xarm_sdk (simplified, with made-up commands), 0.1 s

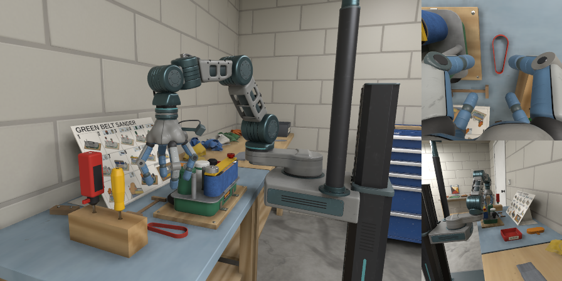R 340 470 147, -1 -1 -100, 63 78 -1, 82, tips 0 -51 157, 50 0 158, 0 50 158, -50 0 158. Base. Camera -93 1059 370, 45 -88 -17, -89 -46 1
arm.set_servo_cartesian([340.2, 469.7, 146.9, -179.3, 0.2, 141.3])
arm.set_gripper_position(434)
arm.move_thumb(0.0, -50.7, 157.5)
arm.move_index(50.1, 0.0, 157.7)
arm.move_middle(0.0, 50.2, 157.7)
arm.move_ring(-50.4, 0.0, 157.7)
base.move(0.0, 0.0, 0.0)

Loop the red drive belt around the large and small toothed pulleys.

arm.set_servo_cartesian([343.1, 487.2, 111.7, -180.1, 0.0, 141.3])
arm.set_gripper_position(435)
arm.move_thumb(0.0, -50.7, 157.4)
arm.move_index(50.0, 0.0, 157.7)
arm.move_middle(0.0, 50.6, 157.6)
arm.move_ring(-50.8, 0.0, 158.1)
base.move(0.1, 0.0, 0.0)
